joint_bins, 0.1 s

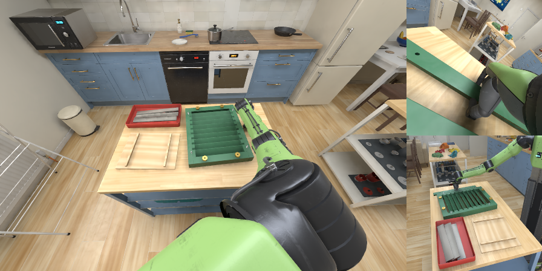R joints 26 42 51 -88 95, 415 -633 1, 0 0 -100, -47 -88 1, 21, tips 16 21 106, 17 71 108, 6 43 70, -10 41 62. Torso joints 766. Base. Head -35 52. Camera 112 -44 664, 51 -35 -79, -57 -82 0

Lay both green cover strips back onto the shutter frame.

128 128 128 128 128 17 128 128 128 128 128 128 128 128 127 128 128 127 128 128 128 128 128 128
